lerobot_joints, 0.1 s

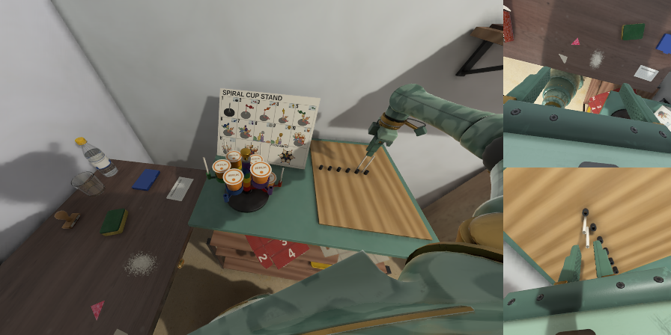R joints 63 76 -64 62 116 -98 -30, 413 -640 127, 0 0 -100, -71 71 0, 21. L joints 112 78 -83 116 -130 141 -131, 361 387 347, 0 0 -100, 89 -45 0, 110. Torso joints 382. Base. Camera 124 -28 577, 62 -24 -75, -36 -93 0
{"right_j1.pos": 63.2, "right_j2.pos": 75.6, "right_j3.pos": -64.2, "right_j4.pos": 61.8, "right_j5.pos": 115.9, "right_j6.pos": -98.1, "right_j7.pos": -30.2, "right_grip.pos": 19, "left_j1.pos": 112.1, "left_j2.pos": 78.4, "left_j3.pos": -83.1, "left_j4.pos": 116.5, "left_j5.pos": -130.1, "left_j6.pos": 140.5, "left_j7.pos": -130.6, "left_grip.pos": 100, "t1.pos": 382.4, "forward.pos": 0.0, "left.pos": 0.0, "turn_left.pos": 0.0}

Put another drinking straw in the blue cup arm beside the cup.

{"right_j1.pos": 60.9, "right_j2.pos": 74.4, "right_j3.pos": -64.5, "right_j4.pos": 60.5, "right_j5.pos": 114.7, "right_j6.pos": -94.6, "right_j7.pos": -32.1, "right_grip.pos": 19, "left_j1.pos": 112.1, "left_j2.pos": 78.4, "left_j3.pos": -83.1, "left_j4.pos": 116.5, "left_j5.pos": -130.1, "left_j6.pos": 140.6, "left_j7.pos": -130.7, "left_grip.pos": 100, "t1.pos": 382.3, "forward.pos": 0.0, "left.pos": 0.0, "turn_left.pos": 0.0}
